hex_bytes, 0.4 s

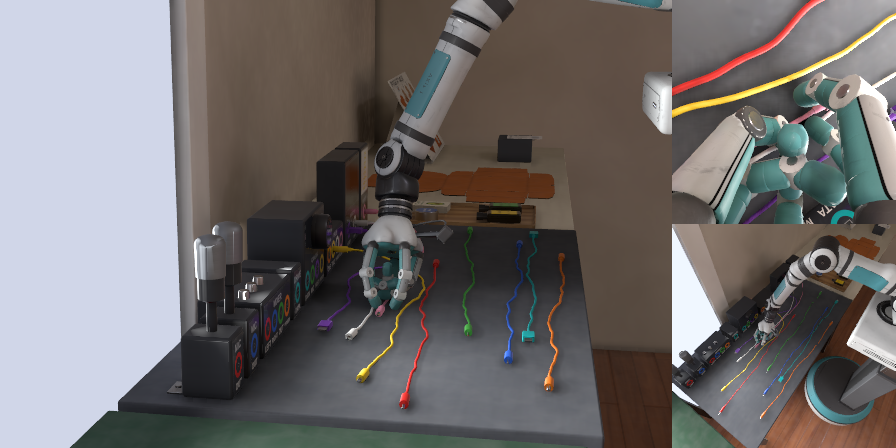R 87 514 1718, -10 88 -46, -99 -14 -7, 20, tips 0 12 127, 25 -8 147, 16 21 147, 13 -10 107, 21 8 83. Base. Camera 519, 0 21 98, 100 0 0

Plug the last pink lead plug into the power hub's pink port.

7D789580C800800800C878008027EB8078057F3800800800800800800800800800800800800
